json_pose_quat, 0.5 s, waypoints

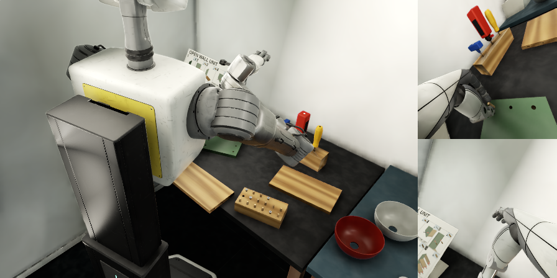R 696 -26 1108, 49 20 -85, 87 -15 47, 104, tips 6 -36 117, 25 138 116, 7 138 116, -12 139 112. L 660 -10 792, 4 -5 -100, -64 77 -6, 4, tips 16 -36 135, 18 -64 135, 7 -47 74, -11 -45 66. Base. Camera -492 -500 1736, 69 39 -61, 50 -87 0
{"right": {"position": [0.696, -0.026, 1.108], "rotation": [0.091, 0.713, 0.645, 0.260], "gripper": 0.104, "thumb": [0.006, -0.036, 0.117], "index": [0.025, 0.138, 0.116], "middle": [0.007, 0.138, 0.116], "ring": [-0.012, 0.139, 0.112]}, "left": {"position": [0.660, -0.010, 0.792], "rotation": [0.011, -0.339, 0.940, -0.031], "gripper": 0.004, "thumb": [0.016, -0.036, 0.135], "index": [0.018, -0.064, 0.135], "middle": [0.007, -0.047, 0.074], "ring": [-0.011, -0.045, 0.066]}, "base": [0.000, 0.000, 0.000]}

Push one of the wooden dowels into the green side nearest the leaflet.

{"right": {"thumb": [0.006, -0.037, 0.116], "middle": [0.007, 0.138, 0.117]}, "left": {"position": [0.658, -0.007, 0.809], "rotation": [0.007, -0.339, 0.940, -0.032], "thumb": [0.016, -0.035, 0.135], "index": [0.016, -0.066, 0.136], "middle": [0.007, -0.047, 0.078], "ring": [-0.011, -0.043, 0.071]}}
